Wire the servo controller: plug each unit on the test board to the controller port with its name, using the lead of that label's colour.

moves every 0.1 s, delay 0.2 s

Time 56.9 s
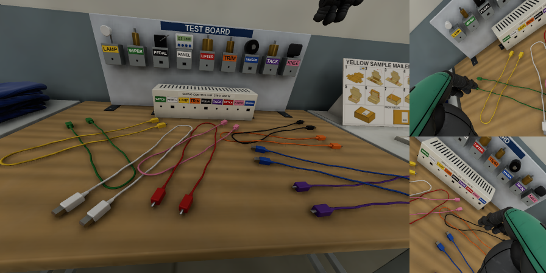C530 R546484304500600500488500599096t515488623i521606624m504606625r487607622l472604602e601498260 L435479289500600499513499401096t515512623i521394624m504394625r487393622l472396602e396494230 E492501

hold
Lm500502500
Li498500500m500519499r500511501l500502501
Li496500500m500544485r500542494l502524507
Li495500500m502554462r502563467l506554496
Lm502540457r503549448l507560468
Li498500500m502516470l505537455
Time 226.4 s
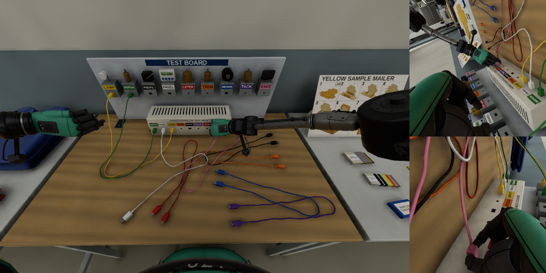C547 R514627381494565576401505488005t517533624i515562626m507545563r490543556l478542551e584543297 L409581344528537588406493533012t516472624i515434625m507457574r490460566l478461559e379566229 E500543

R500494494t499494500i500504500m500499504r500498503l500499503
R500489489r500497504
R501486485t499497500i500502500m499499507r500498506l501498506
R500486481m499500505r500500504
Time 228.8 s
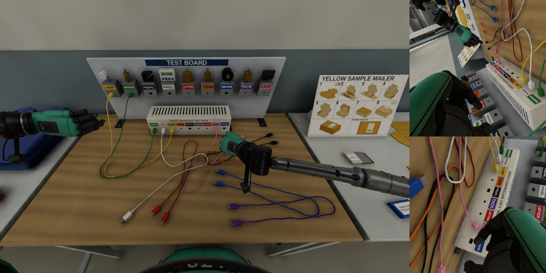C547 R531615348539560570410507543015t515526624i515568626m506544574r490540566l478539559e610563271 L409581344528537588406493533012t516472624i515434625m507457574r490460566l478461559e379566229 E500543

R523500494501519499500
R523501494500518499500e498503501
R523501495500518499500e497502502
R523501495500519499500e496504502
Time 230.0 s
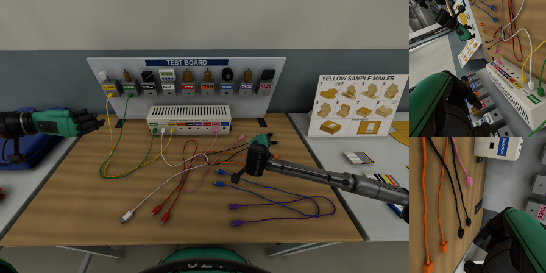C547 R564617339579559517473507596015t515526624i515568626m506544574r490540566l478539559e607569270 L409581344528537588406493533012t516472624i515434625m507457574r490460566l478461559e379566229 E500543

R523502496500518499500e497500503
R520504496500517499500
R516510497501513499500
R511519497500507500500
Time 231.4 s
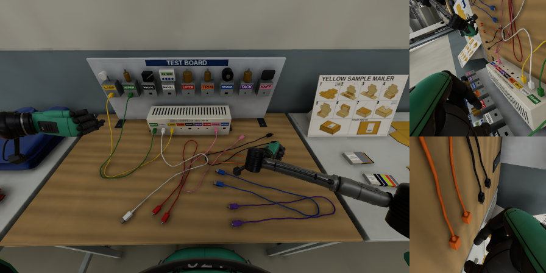C547 R578629336580558488510507599015t515526624i515568626m506544574r490540566l478539559e603574270 L409581344528537588406493533012t516472624i515434625m507457574r490460566l478461559e379566229 E500543

R505515504501499502500
R504516502
R505515500
R503509499500500500500
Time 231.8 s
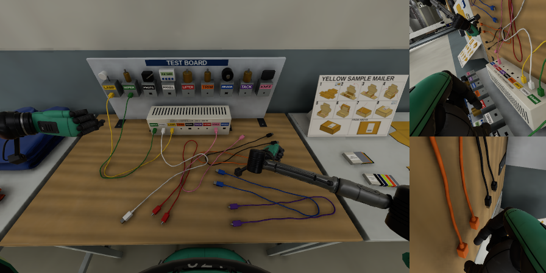C547 R580635338579561489508507599015t515526624i515568626m506544574r490540566l478540559e603575269 L409581344528538588406493533012t516472624i515434625m507457574r490460566l478461559e379566229 E500543

hold
hold
Rt500504500i501494500
hold
R500501500t500504500i501493499
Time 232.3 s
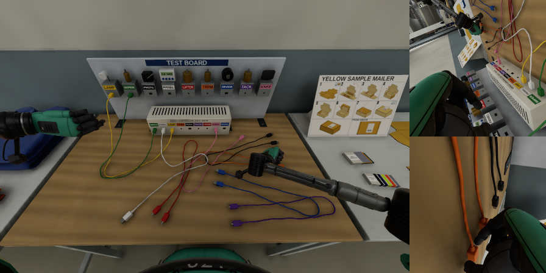C547 R581639338579561490508507599015t515526624i515568626m506544574r490540566l478539559e603576268 L409581344528537588406493533012t516472624i515434625m507457574r490460566l478461559e379566229 E500543

Rt500503500
R500501500499500500500t500503500
Rt500501500i500499500
Rt500507498i501491498m500500499r500500499
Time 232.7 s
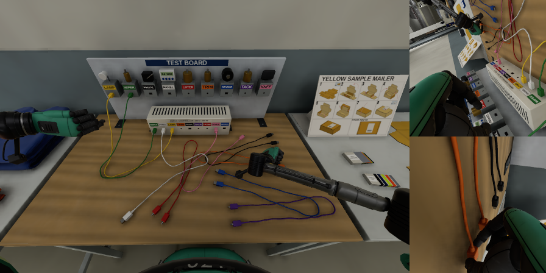C547 R581639338579561490508506599009t515530624i515563626m506544574r490540566l478539559e603576268 L409581344528537588406493533012t516472624i515434625m507457574r490460566l478461559e379566229 E500543

Rt502519493i504479492m500500497r500500497l501500498
Rt503530487i506468485
R500499499t503529487i506469485m500500497r500500497l501500497
R500495499m500500497r500500497
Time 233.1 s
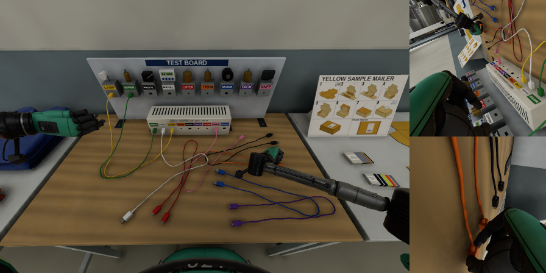C547 R581639338579561489508507599003t515534623i516560625m506544573r490540565l479539559e603576268 L409581344528537588406493533012t516472624i515434625m507457574r490460566l478461559e379566229 E500543

R500488500t504525490i505474488m500500497r500500497l500500498
R500482500t503517494i503482493m500500497r500500497l500500498e505491503
R500480500t502509497i502490496m500500497r500500497l500500498
R500481500t501504499i501495499m500500497l500501498
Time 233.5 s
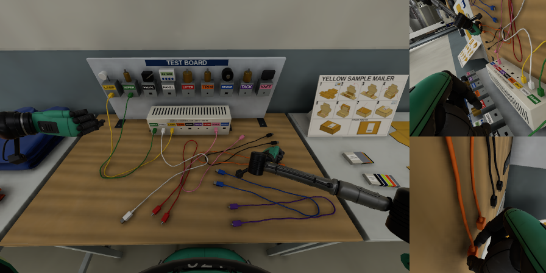C547 R581636338579561489508507599002t515534623i516559625m507544569r490540561l479540556e604575268 L409581344528538588406493533012t516472624i515434625m507457574r490460566l478461559e379566229 E500543

R500483500t501502500i500496499m500500497r500501498l500501498
R500490500t501504499m500501498
Rr499502499
Rt501506499r499501500
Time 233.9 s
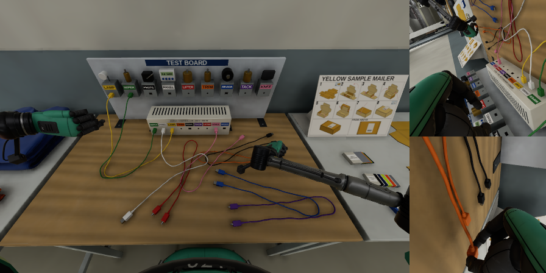C547 R581628338579561489508507599005t515532624i516560625m507544565r490540558l479540553e606571269 L409581344528537588406493533012t516472624i515434625m507457574r490460566l478461559e379566229 E500543

Ri501495499m500499501l500500501
R499499500500499500500t501508498i501493498r500500501
R490494501500495500500t501513496i502487496
R478490502500490500500t501516495i502484494m500501499r500501499l500501499
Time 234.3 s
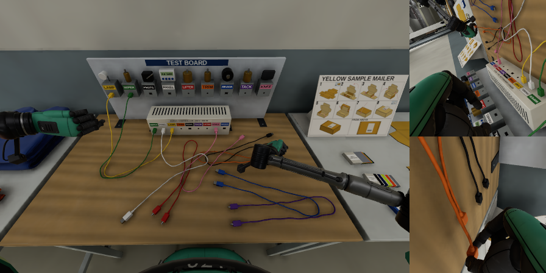C547 R581628338579561489508507599005t516533624i516560625m507545565r490542558l478541553e606571269 L409581344528537588406493533012t516472624i515434625m507457574r490460566l478461559e379566229 E500543

R468486502500486501500m500501498
R464484503500483501500t502516495i503484494r500501498l500501498
R462485503500482501500
R461487503500482501500m500500499e495498509
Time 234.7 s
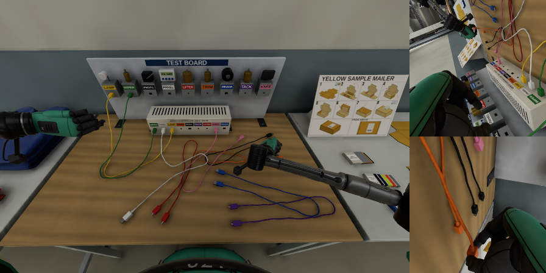C547 R573624339579561500495507600003t516534624i516559625m507545564r490542557l478542552e605571270 L409581344528538588406493533012t516472624i515434625m507457574r490460566l478461559e379566229 E500543

R460490504500482501500e493498510
R459493504500482501500e492500509
R459495504501482501500
R459498503501482501500
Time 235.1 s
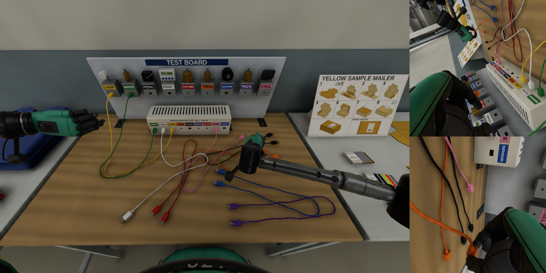C547 R558618341576562519471507595003t516534624i516559625m507545563r490543556l478542551e603570273 L409581344528538588406493533012t516472624i515434625m507457574r490460566l478461559e379566229 E500543

R459498503500482501500
R459498504500481501500t502518493i502482493
R459499505501481501500t503521492i503479491e490499509
R459499504501482501500t503525490i504475489e489498510
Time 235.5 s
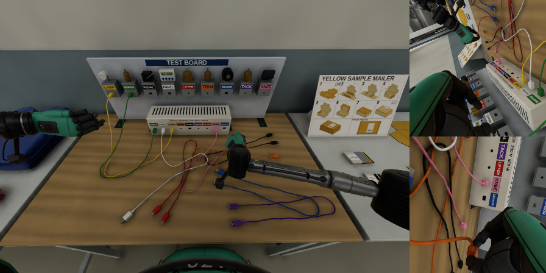C547 R537617343567562541444506582003t516534624i516559625m507545563r490543556l478542551e598572277 L409581344528538588406493533012t516472624i515434625m507457574r490460566l478461559e379566229 E500543

R459499504500482501500t504528488i506472487e489499510
R460499504500482502500t504531486i506469485e489500509
R460499505501482502500t505534483i505466481e489499509
R460498505501481501500i507467482
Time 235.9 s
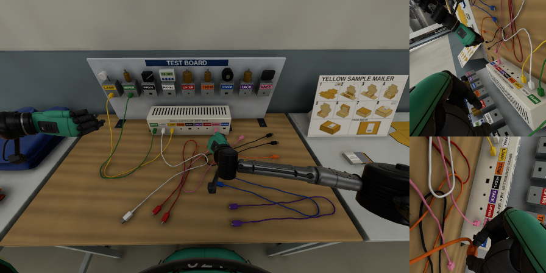C547 R518616346552562558423505564003t515534624i518559625m507545563r490543556l478542551e593572281 L409581344528537588406493533012t516472624i515434625m507457574r490460566l478461559e379566229 E500543

R460498505501481501500
R460498505500482501500
R460499505500482501500
R460499505501481502500e485493512
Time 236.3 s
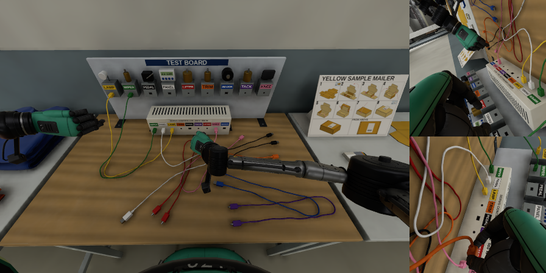C547 R500616348534562571409504540002t516535624i516559625m507545563r490543556l478542551e587571285 L409581344528538588406493533012t516472624i515434625m507457574r490460566l478461559e379566229 E500543

R461500506501481502500
R463500509501482501500
R469503515500485501500
R477507522500488501500
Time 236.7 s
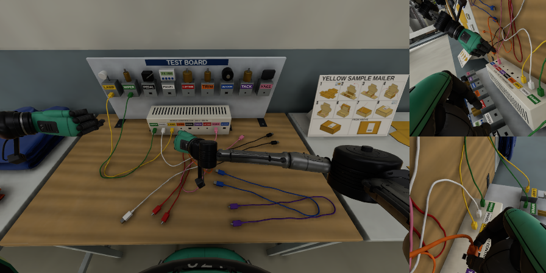C547 R482615351512562578401502514002t516535624i516559625m507545563r490543556l478542551e580568290 L409581344528538588406493533012t516472624i515434625m507457574r490460566l478461559e379566229 E500543

R487512530500493501500
R494516536
R499517536
R501516532
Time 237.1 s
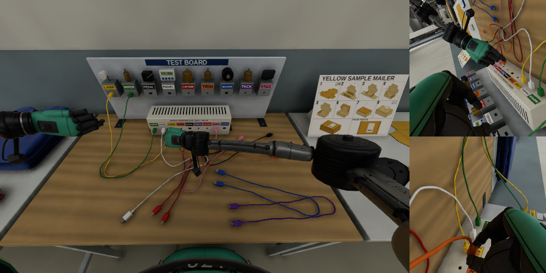C547 R471618360498561579400502496002t516535624i516559625m507545563r490543556l478542551e571565295 L409581344528538588406493533012t516472624i515434625m507457574r490460566l478461559e379566229 E500543

R502514525
R501512517
R501507509t505530486i506469484
Rt504523491i505476490m500501499r500501499l500500499
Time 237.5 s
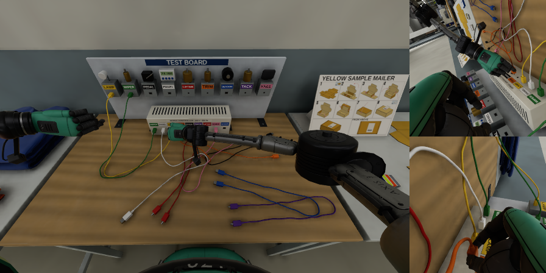C547 R470624372498561579400501496002t516535624i516559625m507545563r490543556l478542551e562565296 L409581344528538588406493533012t516472624i515434625m507457574r490460566l478461559e379566229 E500543

R501500500t503515495i503484494
Ri503484494
hold
R500500500m500499501
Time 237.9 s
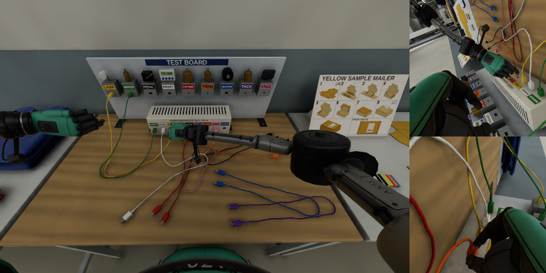C547 R470627376498561579400501496003t516534624i516559626m507546562r490543556l478542550e560565297 L409581344528538588406493533012t516472624i515434625m507457574r490460566l478461559e379566229 E500543

R500500501500499500500
R500500503501497500500
R500500505
R500500505
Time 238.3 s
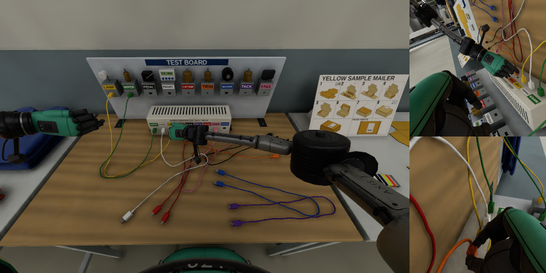C547 R470627376497561579400501496003t516534624i516559626m507545562r490544555l478542550e560564297 L409581344528537588406493533012t516472624i515434625m507457574r490460566l478461559e379566229 E500543

R500500505500499499500
R501500505500499498500
R502498505t501517494i502483494l501500501
R502497505500500499500t501521492i503479491
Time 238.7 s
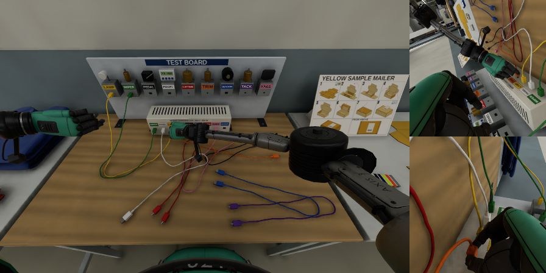C547 R470627378496561579400502493003t517534624i516559625m507545563r490544555l478542550e558563298 L409581344528537588406493533012t516472624i515434625m507457574r490460566l478461559e379566229 E500543

R502500505500500499500t501525490i504476489
R502504504500500499500t502528488i506472487
R502502504500500499500t502531486i506470485
R502498504t503534483i506467482
